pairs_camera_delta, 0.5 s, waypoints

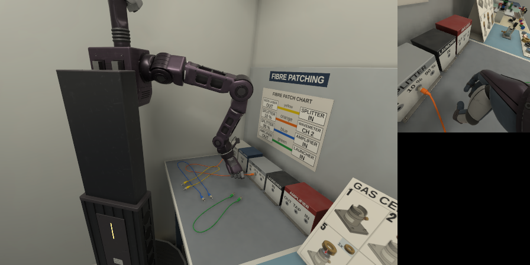R 201 207 905, 31 67 67, 32 59 -74, 14, tips 14 21 90, 14 58 92, 6 37 62, -9 34 55, -18 33 50. Base. Camera 576, 1 -94 -34

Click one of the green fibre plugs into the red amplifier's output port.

position x=-45 y=+29 z=-70 rotation rx=-8.8 ry=-25.7 rz=-19.3 grip=+1 thumb thumb_x=+0 thumb_y=+0 thumb_z=+0 index index_x=+0 index_y=+0 index_z=+0 middle middle_x=+0 middle_y=+0 middle_z=+0 ring ring_x=+0 ring_y=+0 ring_z=+0 little little_x=+1 little_y=+0 little_z=+0
